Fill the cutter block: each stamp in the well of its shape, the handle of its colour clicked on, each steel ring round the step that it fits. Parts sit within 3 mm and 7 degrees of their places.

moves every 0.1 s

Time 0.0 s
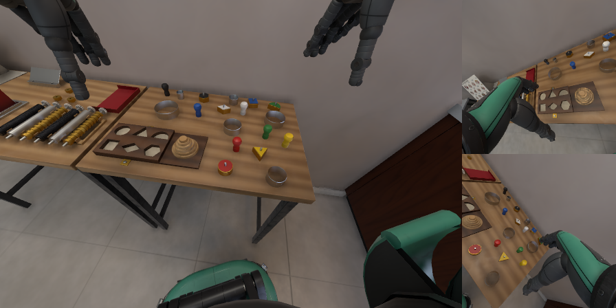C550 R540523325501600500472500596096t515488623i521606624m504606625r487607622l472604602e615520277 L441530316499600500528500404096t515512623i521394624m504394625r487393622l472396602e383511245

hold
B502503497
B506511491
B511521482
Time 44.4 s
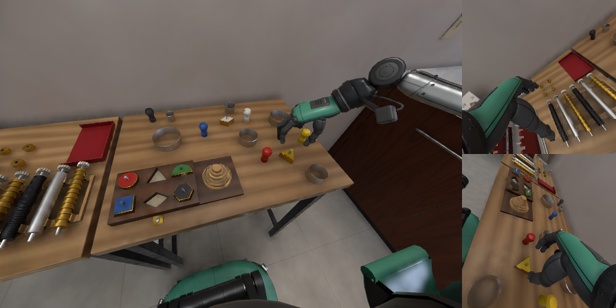C550 R548579332500600500402500518054t515513624i524581625m506581626r490540566l478539559e621531264 L361543277500600500528500404096t515512623i521394624m504394625r487393622l472396602e379532180

R500515499500499500500
R501524499500498500500
R501530500
R500528500t500505500i500495500m500495500
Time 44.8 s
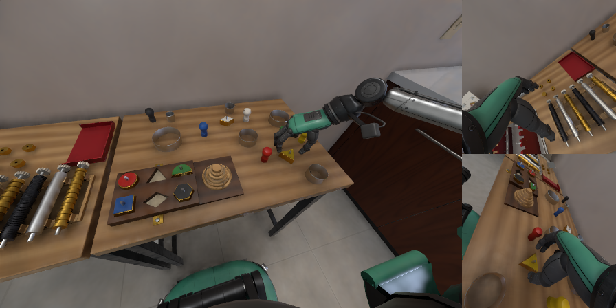C550 R548590332500600499401500517053t515513624i524581625m506581626r490540566l478539559e621531265 L361543277500600500528500404096t515512623i521394624m504394625r487393622l472396602e379532180

R500519499t500511500i500489500m500489500
R500509500t500512500i500488500m500488500
R500503500t500511500i500488500m500487500
Rt500509500i500494500m500494500
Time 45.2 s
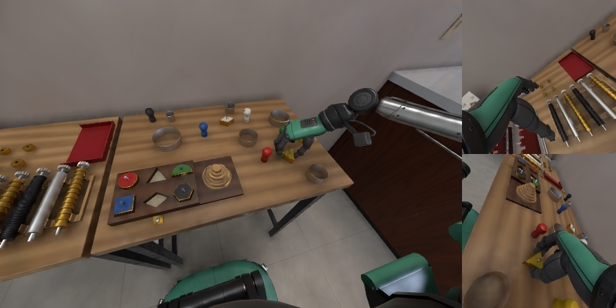C550 R548593332500600500401500516030t515523625i524568626m506568626r490540566l478539559e621532266 L361543277500600500528500404096t515512623i521394624m504394625r487393622l472396602e379532180

Rt500497500i500501500m500493500
Rt500505498i499496499m500497498
Rt501511497i499493498m500495497r500500498l501500498
Rt501513497r500500497
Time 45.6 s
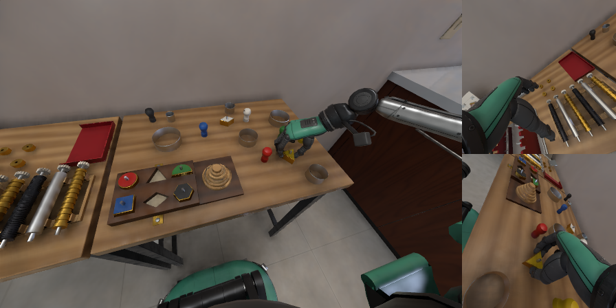C550 R548593332500600500401500516029t515523624i524567626m506567625r490540565l479539558e621532266 L361543277500600500528500404096t515512623i521394624m504394625r487393622l472396602e379532180

Rr500500497l501500497
Rr500500497
Rr500500497l501500498
Rm500495499r500500497l500500498
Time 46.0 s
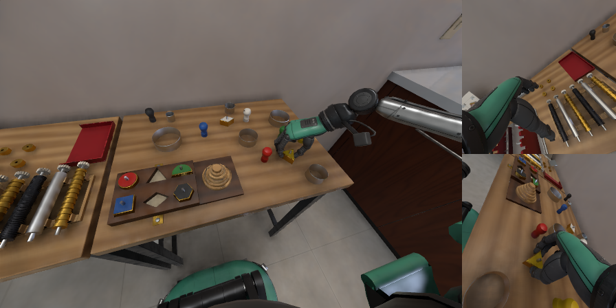C550 R548593332500600500401500517029t515524624i524567625m506567625r490540561l479539555e621532266 L361543277500600500528500404096t515512623i521394624m504394625r487393622l472396602e379532180

R500494500t501512498r500500497l500500498
R500481500m500494498l500500498
R495469498500501500500i498494499r500501498l500501498
R486461496500504500500t501512497r500501498
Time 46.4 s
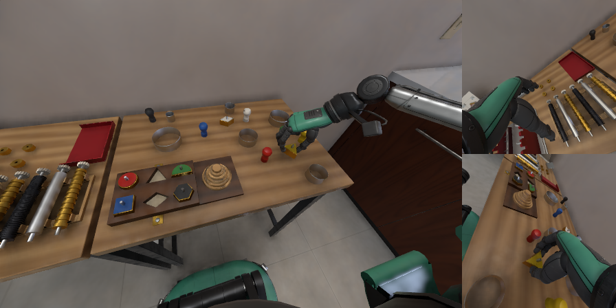C550 R546584332500600500402500518028t515524624i524567626m506567625r491540558l479540553e621531265 L361543277500600500528500404096t515512623i521394624m504394625r487393622l472396602e379532180

R473465494500509500500t501514497i498492498l500501499
R460479490500513500500m500493498r499501499l500501499
R451491488500515500500l500501499
R448497488500516500500r500501499l500501499
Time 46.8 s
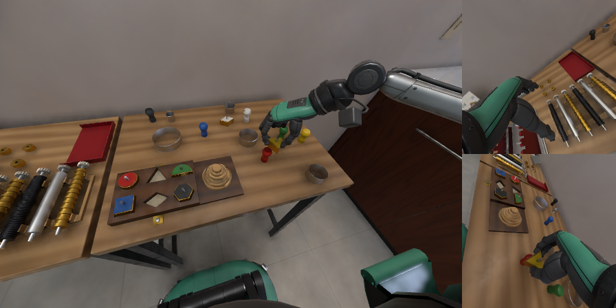C550 R529576327501600500407501537028t515524624i524567626m506567626r490541557l478541552e619531270 L361543277500600500528500404096t515512623i521394624m504394625r487393622l472396602e379532180

R448499488500517500500e487500532
R449500487500518501500
R449499487500518501500r499502499
R449500487499517501500
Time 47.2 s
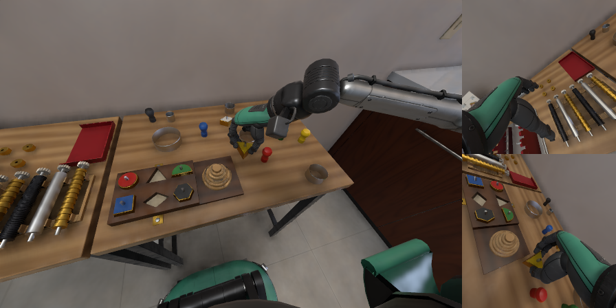C550 R506576322501600500420500560028t515524624i524567626m506566626r490543556l478542551e611531286 L361543277500600500528500404096t515512623i521394624m504394625r487393622l472396602e379532180

R448499488500517500500e456497549
R448500487500517500500e449495547
R449499487500517500500e442495543
R449499487500518501500e435496537
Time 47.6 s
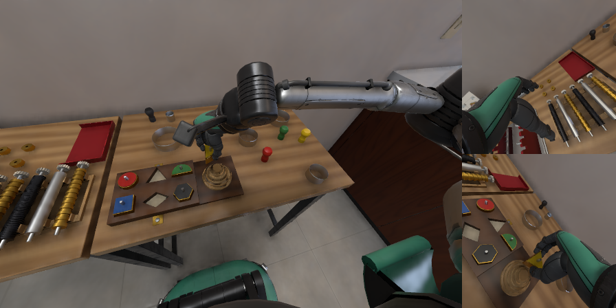C550 R484575316501600500437501578028t515524624i524567626m506566626r490543556l478542551e589529305 L361542277500600500528500404096t515512623i521394624m504394625r487393622l472396602e379532180

R449501487500518500500e429497530
R448501487501517500500e427497522
R449504487501516500500e428499514
R450507487500516501500e430502506
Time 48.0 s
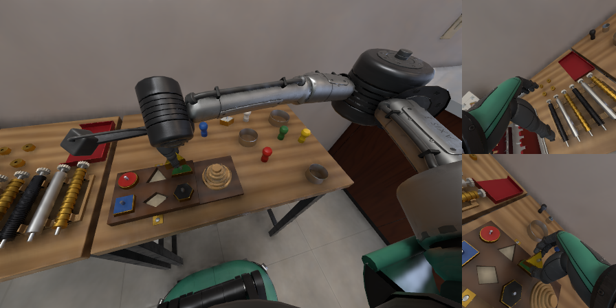C550 R462577311501600500459500591028t515524624i524567626m506566626r490543556l478542551e557528315 L361542277500600500528500404096t515512623i521394624m504394625r487393622l472396602e379532180

R456512488500514501500t500514496e438505499
R469520491500510500500e456508496
R483519495501506500500
R494510498
